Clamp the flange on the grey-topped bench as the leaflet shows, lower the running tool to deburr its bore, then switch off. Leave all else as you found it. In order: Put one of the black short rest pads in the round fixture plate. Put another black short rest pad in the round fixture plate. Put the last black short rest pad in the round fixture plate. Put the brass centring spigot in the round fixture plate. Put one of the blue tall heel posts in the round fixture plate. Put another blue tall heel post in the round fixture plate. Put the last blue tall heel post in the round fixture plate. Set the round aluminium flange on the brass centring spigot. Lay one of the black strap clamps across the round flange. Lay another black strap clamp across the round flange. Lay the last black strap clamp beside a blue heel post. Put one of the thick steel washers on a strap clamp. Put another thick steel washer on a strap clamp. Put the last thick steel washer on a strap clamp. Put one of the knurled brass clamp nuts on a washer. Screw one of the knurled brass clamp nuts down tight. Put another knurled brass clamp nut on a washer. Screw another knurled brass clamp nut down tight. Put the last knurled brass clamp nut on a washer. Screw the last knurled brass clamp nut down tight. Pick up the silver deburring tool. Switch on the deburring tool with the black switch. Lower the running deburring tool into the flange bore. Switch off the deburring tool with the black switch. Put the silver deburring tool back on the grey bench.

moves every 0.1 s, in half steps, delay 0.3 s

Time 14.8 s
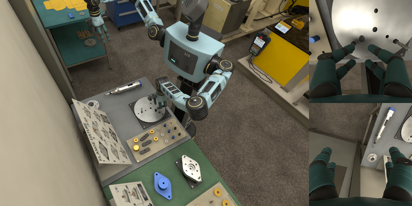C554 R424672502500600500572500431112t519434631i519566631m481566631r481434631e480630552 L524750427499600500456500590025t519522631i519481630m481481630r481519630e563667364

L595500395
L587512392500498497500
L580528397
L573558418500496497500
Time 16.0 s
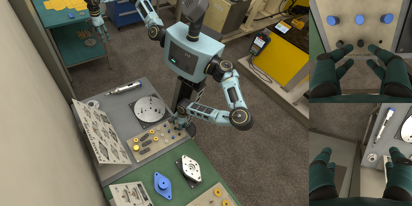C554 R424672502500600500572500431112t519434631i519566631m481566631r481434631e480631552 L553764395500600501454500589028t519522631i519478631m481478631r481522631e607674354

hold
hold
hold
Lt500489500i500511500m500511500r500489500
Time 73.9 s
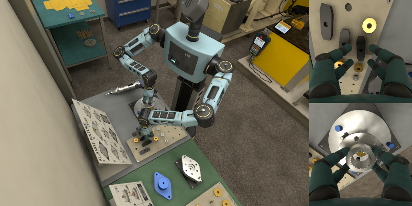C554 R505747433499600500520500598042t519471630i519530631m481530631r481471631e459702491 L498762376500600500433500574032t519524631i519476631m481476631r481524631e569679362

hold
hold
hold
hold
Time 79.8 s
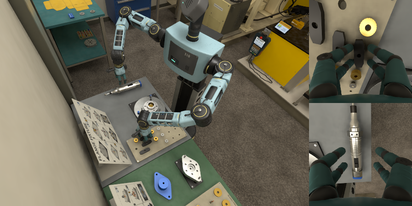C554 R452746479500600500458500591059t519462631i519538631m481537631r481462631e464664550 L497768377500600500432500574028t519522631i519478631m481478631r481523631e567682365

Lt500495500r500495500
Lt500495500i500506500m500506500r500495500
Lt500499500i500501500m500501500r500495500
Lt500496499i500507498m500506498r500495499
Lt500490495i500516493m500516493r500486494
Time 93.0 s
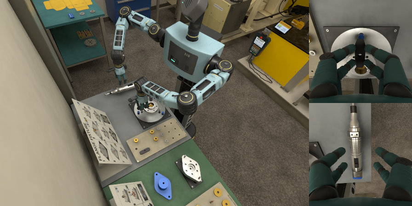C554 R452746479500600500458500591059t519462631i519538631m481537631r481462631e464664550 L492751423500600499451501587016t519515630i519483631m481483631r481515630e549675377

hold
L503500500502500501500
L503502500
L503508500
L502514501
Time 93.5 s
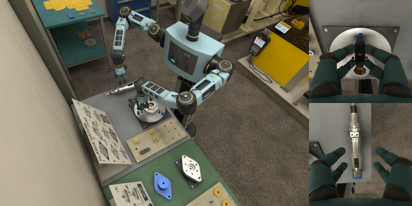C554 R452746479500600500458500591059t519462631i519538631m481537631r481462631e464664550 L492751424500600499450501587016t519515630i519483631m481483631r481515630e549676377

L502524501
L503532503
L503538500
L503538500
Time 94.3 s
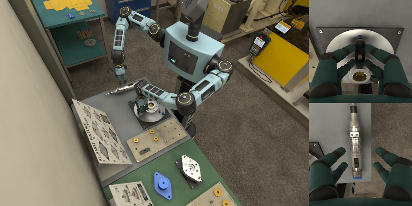C554 R452746479500600500458500591059t519462631i519538631m481537631r481462631e464664550 L492758424500600500450500587016t519515630i519483631m481483631r481515630e549680378

hold
Lt500493498i500513496m500512496r500488496
Lt499500500i500500499m500499500r500500501
Lt500502500i500498500m500498500r500502500
Lt500504500i500496500m500496500r500504500
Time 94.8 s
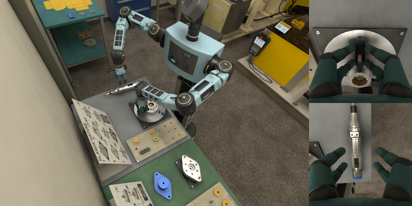C554 R452746479500600500458500591059t519462631i519538631m481537631r481462631e464664550 L492760424500600500450500587016t519515630i519483631m481483631r481515630e549680379

Lt500506500i500495500m500495500r500507499
Lt500507500i500495500m500494500r500507500
Lt500504500m500497500r500505500
hold
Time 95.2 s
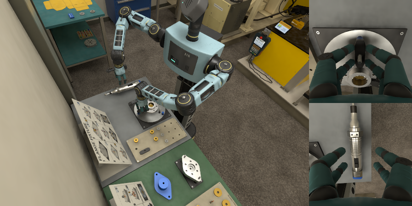C554 R452746479500600500458500591059t519462631i519538631m481537631r481462631e464664550 L492760424500600500450500587024t518520631i519479631m481479631r481519631e549680379

L503484500
L503456500
L504430485
L508414460
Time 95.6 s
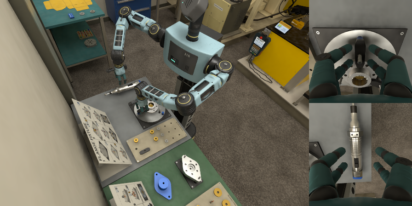C554 R452746479500600500458500591059t519462631i519538631m481537631r481462631e464664550 L492760424500600500450500587032t518524631i519476631m481476631r481524631e549680379

L513424422
L515448391
L517472366500502500500
L518488353
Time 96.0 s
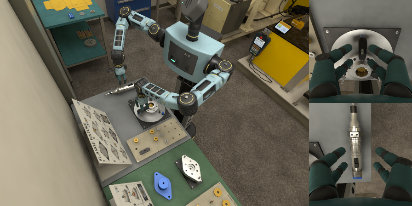C554 R452746479500600500458500591059t519462631i519538631m481537631r481462631e464664550 L492749419499600500450500587032t518524631i519476631m481476631r481524631e552674374

L517496351
L519498349500502500500
L519498349
L520498348498502499500
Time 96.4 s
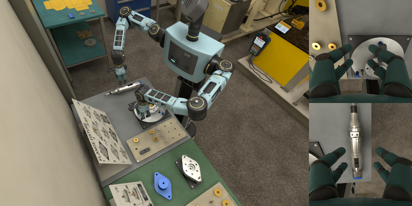C554 R452746479500600500458500591059t519462631i519538631m481537631r481462631e464664550 L494745398499600500451499587032t518524631i519476631m481476631r481524631e562671365

L519502349498502499500
L519508349498504499500
L517528363
L515556385
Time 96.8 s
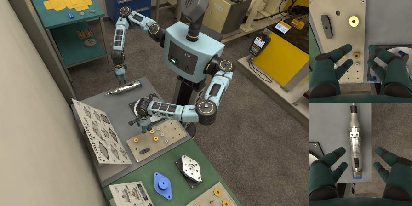C554 R452746479500600500458500591059t519462631i519538631m481537631r481462631e464664550 L497745375500600501452499588032t518524631i519476631m481476631r481524631e570671360

L514580418499502502500
L508588450
L506576474
L505550491
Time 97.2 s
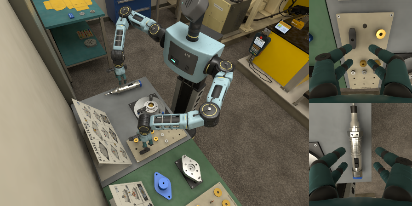C554 R452746479500600500458500591059t519462631i519538631m481537631r481462631e464664550 L499752356500600501453499588032t518524631i519476631m481476631r481524631e572675360

hold
hold
hold
L502500501
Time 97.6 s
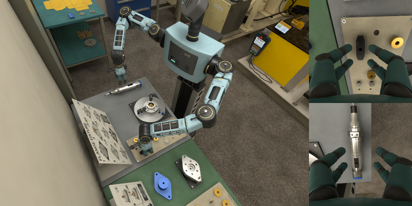C554 R452746479500600500458500591059t519462631i519538631m481537631r481462631e464664550 L499761353500600501453499588032t518524631i519476631m481476631r481524631e571679361

hold
L502508501
L502524501
L502534501
L502536501
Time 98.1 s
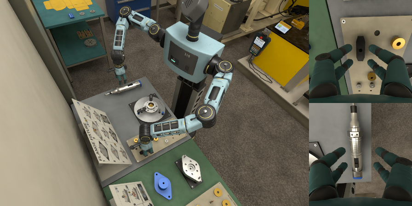C554 R452746479500600500458500591059t519462631i519538631m481537631r481462631e464664550 L499762353500600500453500588032t518524631i519476631m481476631r481524631e571679361

L502528501498500499500
hold
hold
hold
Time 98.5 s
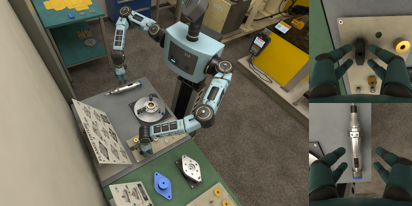C554 R452746479500600500458500591059t519462631i519538631m481537631r481462631e464664550 L499767353500600500453500588032t518524631i519476631m481476631r481524631e569682363

Li500501500
hold
Lt500501501r500501501
Lt500490500i500512500m500511500r500490500
Lt500495499i500508498m500509498r500492498
Lt500488496i500517494m500518494r500482494
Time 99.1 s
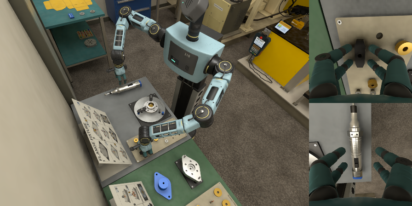C554 R452746479500600500458500591059t519462631i519538631m481537631r481462631e464664550 L499768353500600500453500588032t518523631i519475631m481476631r481524631e569683363

Lt500486494i500522490m500522490r500477490
L504490498500502500500i500520491m500520491r500480491
L503470500500506500500t500488496i500519492
L505440504500514500500
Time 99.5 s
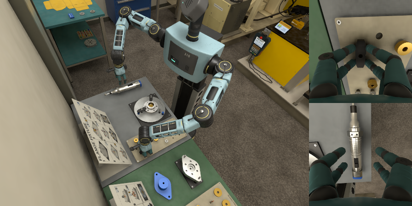C554 R452746479500600500458500591059t519462631i519538631m481537631r481462631e464664550 L499768353500600500453500588017t518517629i519484629m481484630r481517630e569683363

L507410511500524500500
L513394529500532500500e526440475
L520390551500540500500
L530408580500544500500
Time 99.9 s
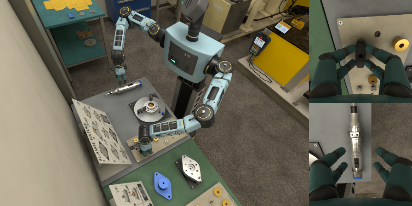C554 R452746479500600500458500591059t519462631i519538631m481537631r481462631e464664550 L499762354500600500458500591016t518516629i519484629m481484630r481516630e571679362

L540438606501546498500
L547466625501548498500
L550484635501548498500
L551494639501548498500
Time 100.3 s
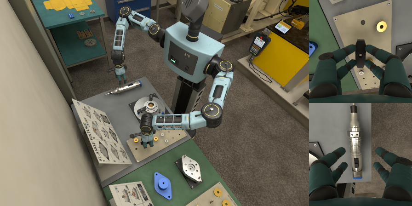C554 R452746479500600500458500591059t519462631i519538631m481537631r481462631e464664550 L502747363499600499479501598016t518516629i519484629m481484630r481516630e576671358

L552498641503546500500
L552500641503546500500
L553498643503546500500e473500511
L553498640501548498500e462496515
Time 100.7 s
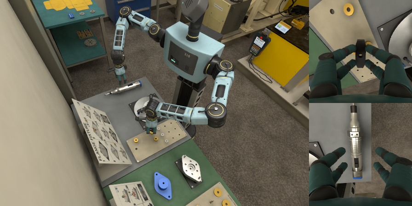C554 R452746479500600500458500591059t519462631i519538631m481537631r481462631e464664550 L509745384500600499504501600016t518516629i519484629m481484630r481516630e578669357

L551498639501548498500
L551504630501544498500
L545510618501540498500
L537520596501534498500
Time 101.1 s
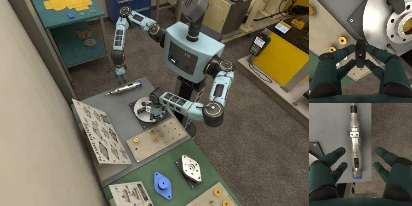C554 R452746479500600500458500591059t519462631i519538631m481537631r481462631e464664550 L516745405499600499528501596016t518516629i519484629m481484630r481516630e573669359

L529530568503528500500
L520530542503520500500
L511522522
hold
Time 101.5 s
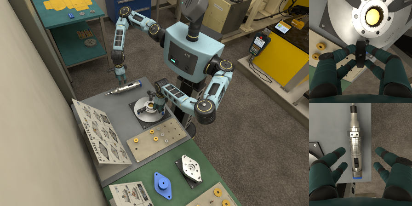C554 R452746479500600500458500591059t519462631i519538631m481537631r481462631e464664550 L522748421500600499546501589016t518516629i519484629m481484630r481516630e566671363

hold
hold
hold
L504500501500498500500
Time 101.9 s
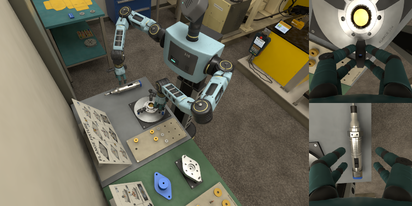C554 R452746479500600500458500591059t519462631i519538631m481537631r481462631e464664550 L523751423500600500550500586016t518516629i519484629m481484630r481516630e565673363

L503502500
L503508500
L503516500499498502500
L503522500
L503526500
L503528500
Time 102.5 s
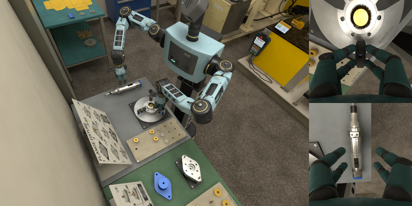C554 R452746479500600500458500591059t519462631i519538631m481537631r481462631e464664550 L523752424500600500550500587016t518516629i519484629m481484630r481516630e565674364

L504530501
L503530500
L503528500
L503520500
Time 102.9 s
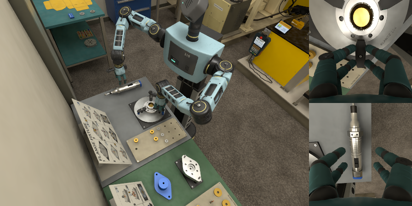C554 R452746479500600500458500591059t519462631i519538631m481537631r481462631e464664550 L523756424500600500549500587016t518516629i519484629m481484630r481516630e564676364

hold
hold
hold
Lt500491497i500514495m500515494r500485494
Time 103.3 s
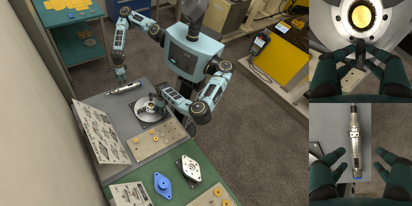C554 R452746479500600500458500591059t519462631i519538631m481537631r481462631e464664550 L523760424500600500549500587016t518516629i519484629m481484630r481516630e564678365

Lt500497499i500505498m500505498r500495498
Lt500501500i500499500m500499500r500501500
Lt500503500i500497500m500497500r500503500
Lt500503500i500497500m500497500r500503500
hold
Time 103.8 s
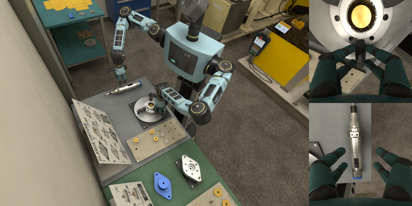C554 R452746479500600500458500591059t519462631i519538631m481537631r481462631e464664550 L523760424500600500549500587020t518518630i519482630m481482630r481518630e564678365

Lt500502500
hold
L503496500
L503474500t500501500i500499500m500499500r500501500
L503448497500498500500t500502501i500498501m500498501r500503501
L504426485500490500500t500503501i500497501m500497501
L507418467500480500500r500503501
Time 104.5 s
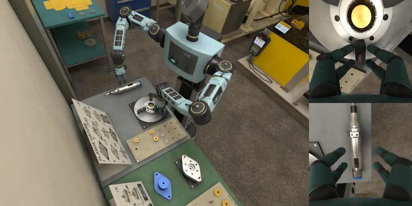C554 R452746479500600500458500591059t519462631i519538631m481537631r481462631e464664550 L523759424500600500549500587025t518521630i519480630m481480630r481520630e564678365

L509432440500468500500
L510454412500460500500
L511476392500454500500i500499500m500499500
L512492385501452498500
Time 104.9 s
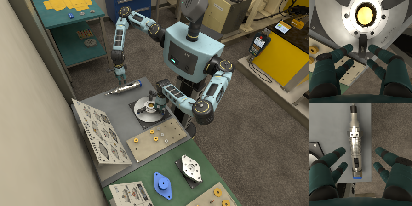C554 R452746479500600500458500591059t519462631i519538631m481537631r481462631e464664550 L524748420499600500542500591030t518523630i519477631m481477631r481523631e568672361

L512512388498452499500
L510534397498452499500
L508562418498452499500
L507584441500454500500
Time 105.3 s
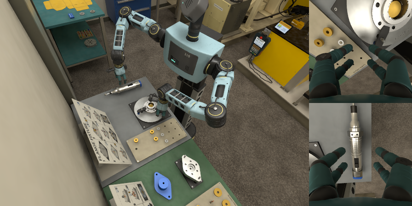C554 R452746479500600500458500591059t519462631i519538631m481537631r481462631e464664550 L525746403500600500519500598031t518524630i519476631m481476631r481523631e581669356

L507592467500462500500
L506590484499472502500
L504574495499482502500
L503558500
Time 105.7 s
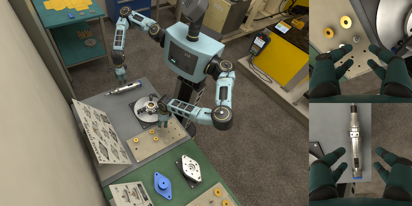C554 R452746479500600500458500591059t519462631i519538631m481537631r481462631e464664550 L526757392501600501495499600031t518524630i519476631m481476631r481523631e587674355

L503536503e491514505
L502518501499500502500e492506504
Le494496501
L503502500
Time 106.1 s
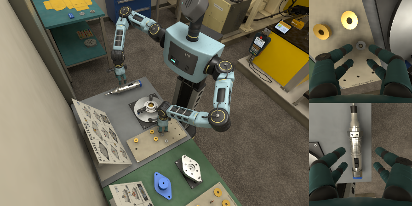C554 R452746479500600500458500591059t519462631i519538631m481537631r481462631e464664550 L526767392500600500487500599031t518524630i519476631m481476631r481523631e585679356

hold
hold
Lt500496500i500504500m500504500r500496500
hold
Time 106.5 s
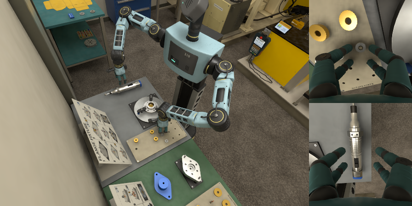C554 R452746479500600500458500591059t519462631i519538631m481537631r481462631e464664550 L526768392500600500487500599031t518524630i519476631m481476631r481523631e585679356

Li500504500m500504500r500496500
Lt500496500i500504500m500504500r500496500
Li500504500m500504500r500496500
Lt500496500i500504500m500504500r500496500
Lt500496500i500504500m500504500r500496500
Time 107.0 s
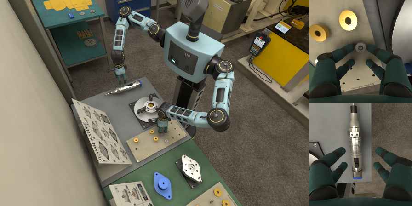C554 R452746479500600500458500591059t519462631i519538631m481537631r481462631e464664550 L526768392500600500487500599023t518519630i519480631m481480631r481519631e585679356

Li500504500m500504500r500496500
Lt500502500i500499500m500504500r500496500
L502500501m500504500r500496500
Lt500502500m500504500r500496500
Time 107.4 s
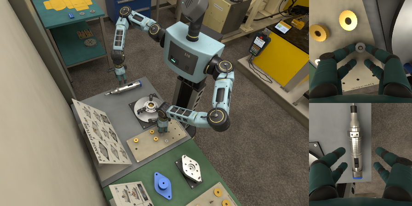C554 R452746479500600500458500591059t519462631i519538631m481537631r481462631e464664550 L526768392500600500487500599017t518516631i519483631m481485631r481515631e585679356

Lm500504500r500496500
Lm500504500r500496500
Lt500492497i500514495m500512495r500488495
Lt500482492i500527487m500524486r500476486
